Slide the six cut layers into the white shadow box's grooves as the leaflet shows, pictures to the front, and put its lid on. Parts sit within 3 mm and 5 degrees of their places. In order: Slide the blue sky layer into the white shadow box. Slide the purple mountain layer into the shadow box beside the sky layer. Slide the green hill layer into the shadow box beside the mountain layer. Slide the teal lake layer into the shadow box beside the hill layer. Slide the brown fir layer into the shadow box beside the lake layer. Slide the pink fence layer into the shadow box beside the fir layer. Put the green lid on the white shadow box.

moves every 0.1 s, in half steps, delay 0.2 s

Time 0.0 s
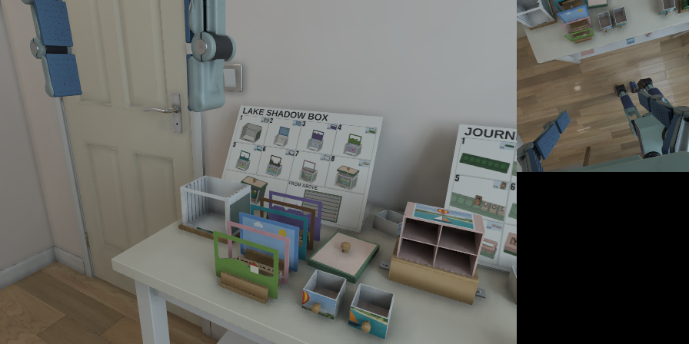C519 R475508313500600500588500453138e497429228

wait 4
Re508500503
hold
hold
Re508500503
hold
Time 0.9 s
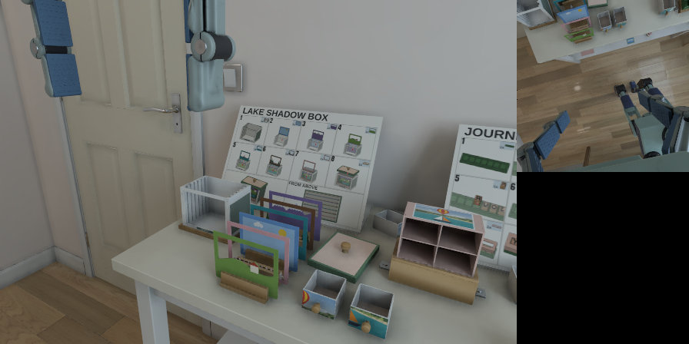C519 R475508313500600500588500453138e498429228

hold
hold
hold
hold
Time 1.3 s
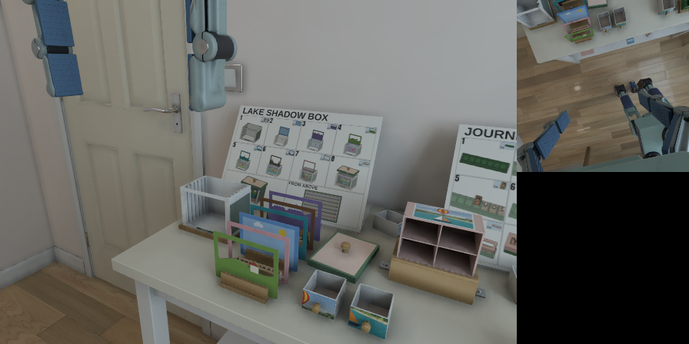C519 R475508313500600500588500453138e499429228

hold
B501502500
B504506500
B506510500
B509514500
B511518500
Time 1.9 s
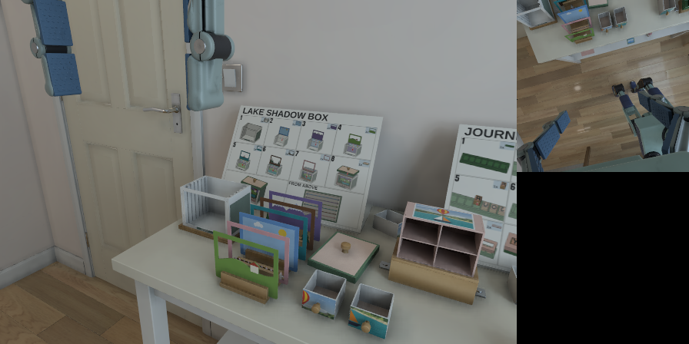C519 R474508314499600500588501453138e497429230

B514522500
B516526500
B517529500
B519531500
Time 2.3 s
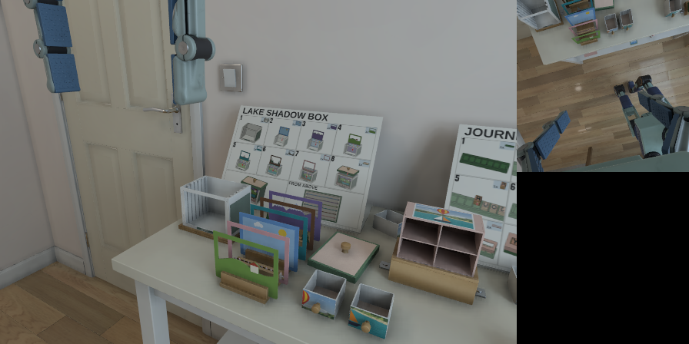C519 R469508323499600500588501453138e492429240

B520533501
B521535501
B522536500
B523536500
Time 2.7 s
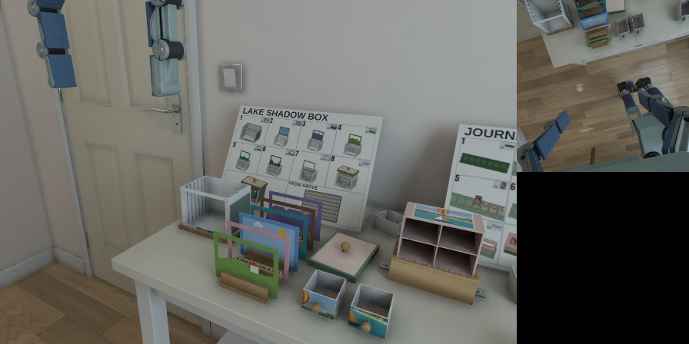C519 R461508337499600500588501453138e483429255

B523537500
B523538500
B523538500
B522536500
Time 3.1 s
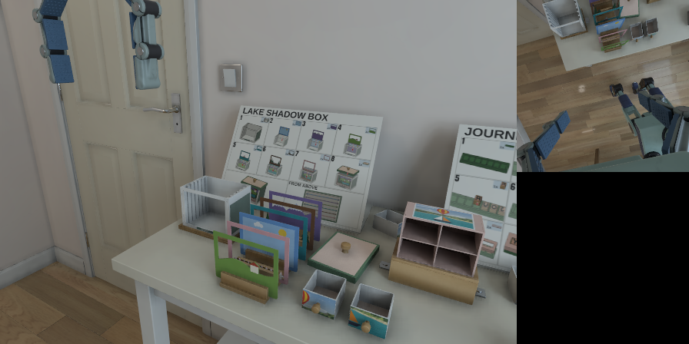C519 R451508354499600500588501453138e474429271

B521535500
B520533501
B519530501
B518528500
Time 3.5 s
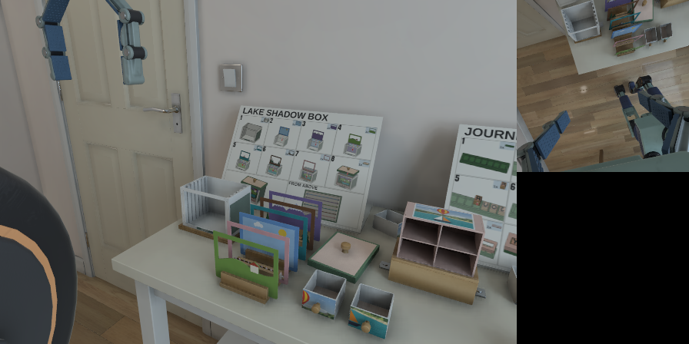C519 R441508370499600500588500453138e464429287

B515525500
B513521500
B511517500
B509514500
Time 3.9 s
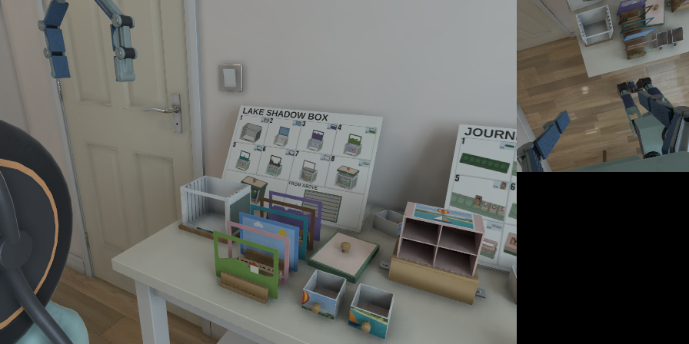C519 R434508382500600500588500453138e458429298

B506510500
B503506500
hold
hold
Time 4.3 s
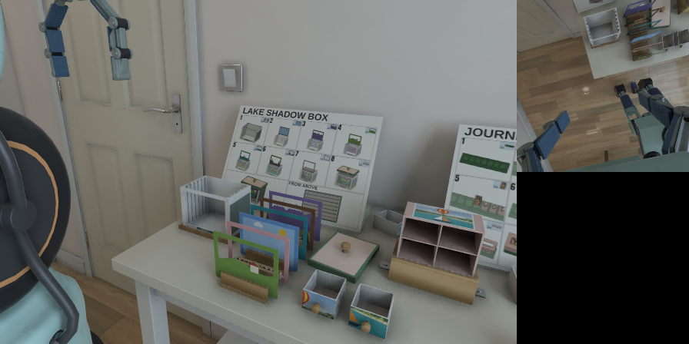C519 R431508388500600500588500453138e455429303

R508506501500494500460
R520512501500488500460
R536522502500480500460
R548530502500472500460
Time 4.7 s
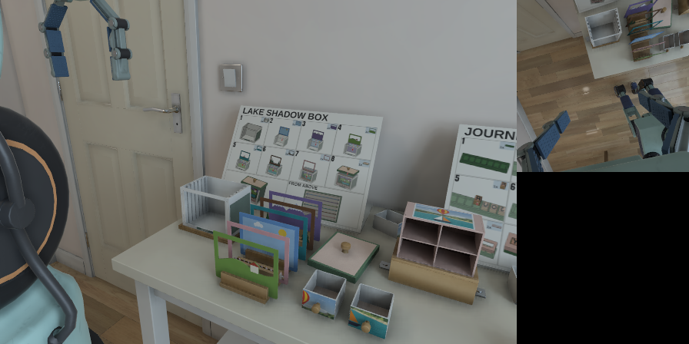C519 R432509388500600500590500456132e455429303

R554536503500468500460
R560538503500466500460
R560538503500464500465
R562540504500464500500
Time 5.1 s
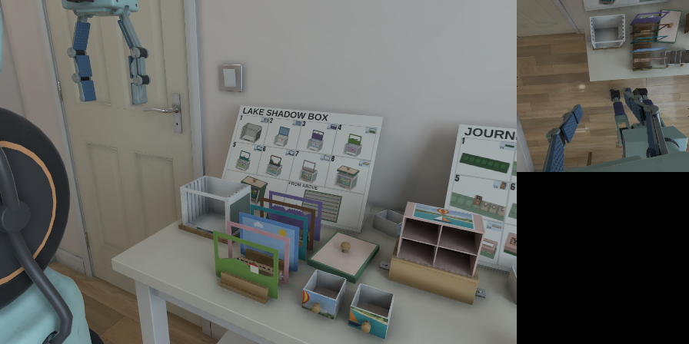C519 R443515388499600500597501476077e457429303

R562540504500464498500
R560540503500464498500
R560538503500464500500
R562538502500464500500
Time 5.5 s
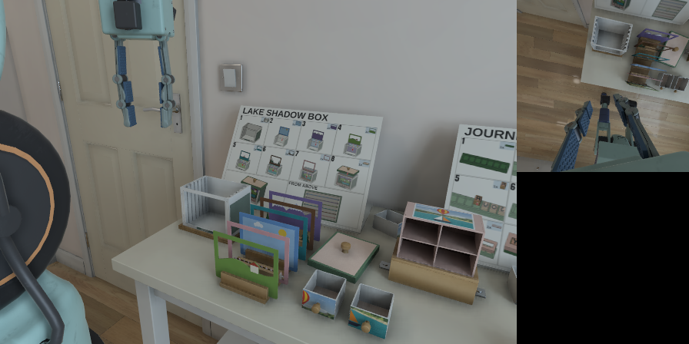C519 R456524389500600500600500504050e459429306

R560538503500464498500
R560540503500462498500
R560540503500464500500
R562538504502464500500
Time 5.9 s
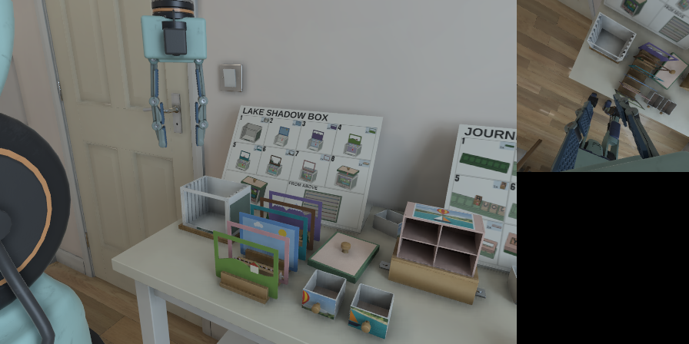C519 R470533390500600499595501531050e463430310

R560538503502464498500
R560538502500464498500
R560540502500464500500
R562540504500464500500
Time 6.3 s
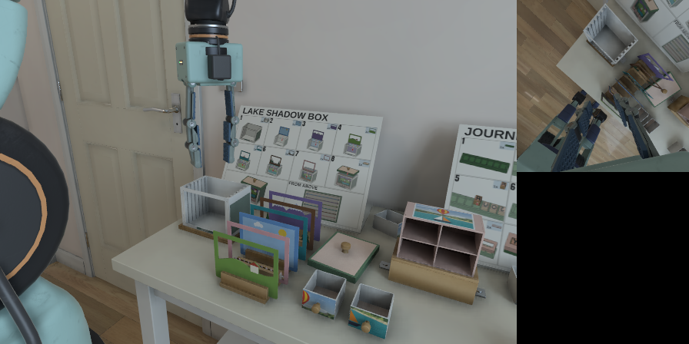C519 R483542391500600500583500556050e468432315

R562540504500464498500
R560542503500464498500
R554542503500466500500
R548540502500472500500
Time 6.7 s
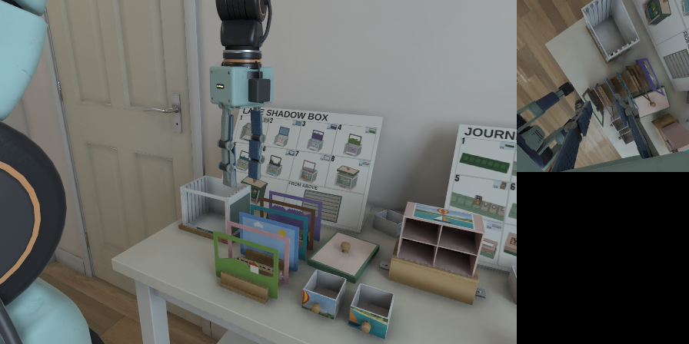C519 R497551392500600499564501577050e476436321

R532534502502482498500
R514526502502490498500
R504512500
hold
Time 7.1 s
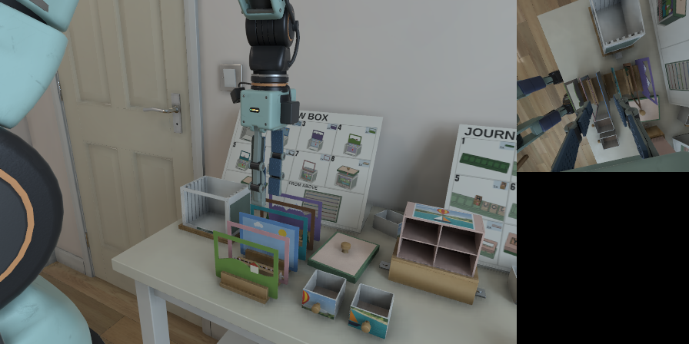C519 R505559392499600500549500587050e481439324

R500500500
hold
hold
R500514502500500500484
R500528502
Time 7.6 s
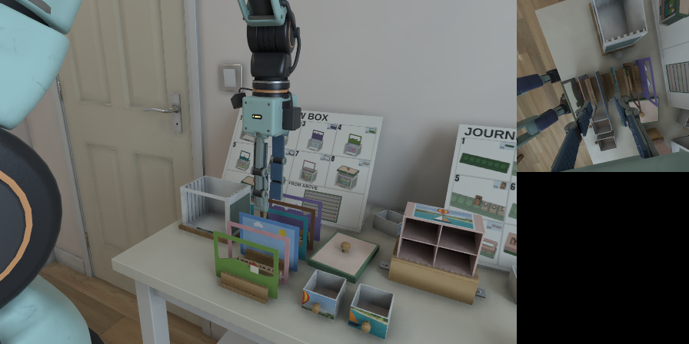C519 R506560393500600500549500587050e481439324

R500536504
R500534502
R500530500500498500500
R500522500
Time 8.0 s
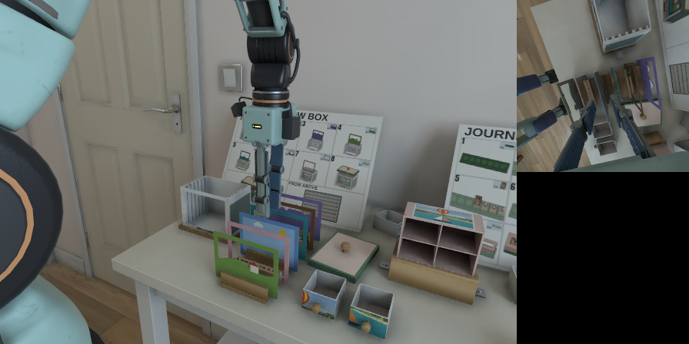C519 R505566393500600500549500587034e483441328

R500512500
hold
hold
R500498500500500500466
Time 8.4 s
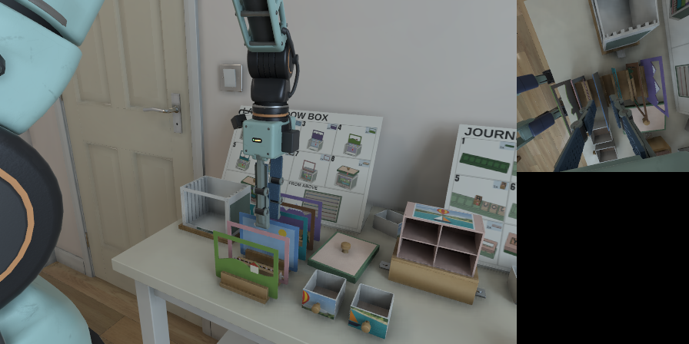C519 R505570393500600500548500588034e484443330

hold
hold
hold
hold
hold
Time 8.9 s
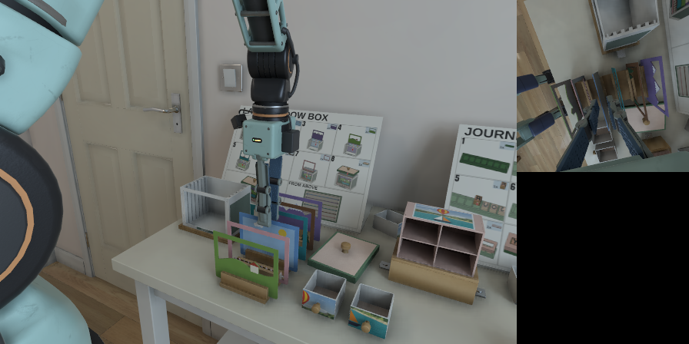C519 R505570393500600500548500588007e484442329

hold
hold
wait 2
R500486500
R500468500
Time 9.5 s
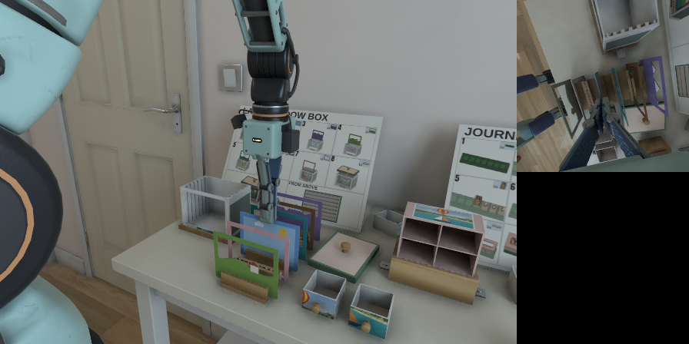C519 R505570393500600500548500588001e484442329

R498440500
R498418502
R495404507
R490402519
